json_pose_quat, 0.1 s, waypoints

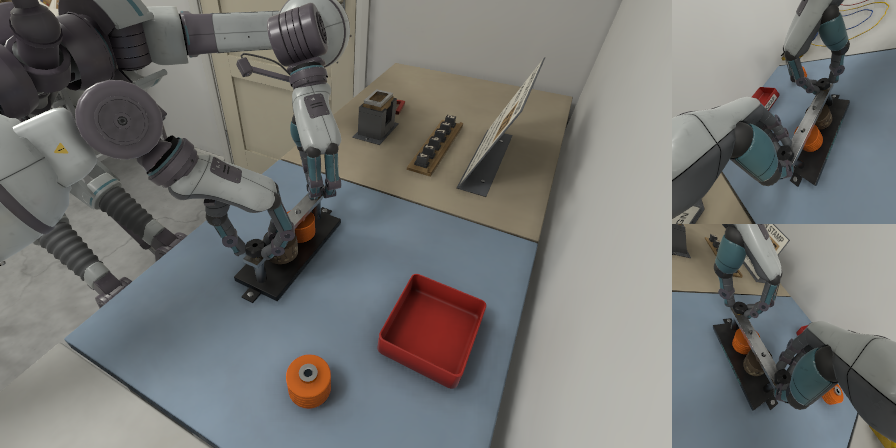R 702 -93 946, 0 -1 -100, 83 55 0, 23, tips 21 37 153, 34 80 155, 9 80 154. L 703 90 945, -1 1 -100, -80 60 1, 22, tips 20 -36 153, 34 -79 154, 9 -78 154. Base. Camera 1019 -400 1373, -36 65 -67, 87 49 0
{"right": {"position": [0.702, -0.093, 0.946], "rotation": [0.004, 0.474, 0.881, -0.005], "gripper": 0.023, "thumb": [0.021, 0.037, 0.153], "index": [0.034, 0.080, 0.155], "middle": [0.009, 0.080, 0.154]}, "left": {"position": [0.703, 0.090, 0.945], "rotation": [0.005, 0.447, -0.895, -0.006], "gripper": 0.022, "thumb": [0.020, -0.036, 0.153], "index": [0.034, -0.079, 0.154], "middle": [0.009, -0.078, 0.154]}, "base": [0.000, 0.000, 0.000]}

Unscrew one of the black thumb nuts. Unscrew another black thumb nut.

{"right": {"position": [0.702, -0.094, 0.948], "rotation": [0.000, 0.241, 0.971, 0.000], "gripper": 0.009, "thumb": [0.023, 0.051, 0.149], "index": [0.033, 0.073, 0.153], "middle": [0.009, 0.074, 0.152]}, "left": {"position": [0.702, 0.089, 0.947], "rotation": [0.002, 0.655, -0.756, -0.002], "gripper": 0.008, "thumb": [0.023, -0.051, 0.149], "index": [0.033, -0.073, 0.153], "middle": [0.008, -0.073, 0.152]}, "base": [-0.001, 0.000, 0.000]}
